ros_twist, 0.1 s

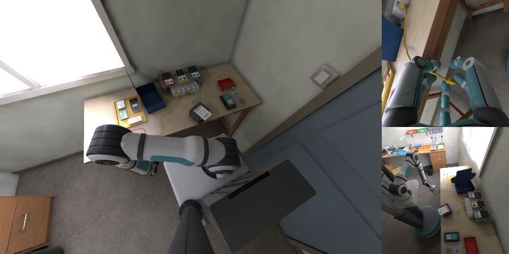R 382 195 804, 68 -49 -55, -27 53 -80, 41, tips 0 -28 147, 27 -9 147, 17 23 147, -17 23 147, -28 -8 146. Base. Camera -3 162 1692, 42 -21 -89, -44 -90 0

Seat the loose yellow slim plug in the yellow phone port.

twist: {linear: {x: 0.008, y: -0.012, z: -0.009}, angular: {x: 0.18, y: -0.30, z: 0.12}}
gripper: {position: 0.041}
thumb: {thumb_x: 0.000, thumb_y: 0.000, thumb_z: 0.000}
index: {index_x: 0.000, index_y: 0.000, index_z: 0.000}
middle: {middle_x: 0.000, middle_y: 0.000, middle_z: 0.000}
ring: {ring_x: 0.000, ring_y: 0.000, ring_z: 0.000}
little: {little_x: 0.000, little_y: 0.000, little_z: 0.000}
cmd_vel: {linear: {x: 0.000, y: 0.000}, angular: {z: 0.00}}
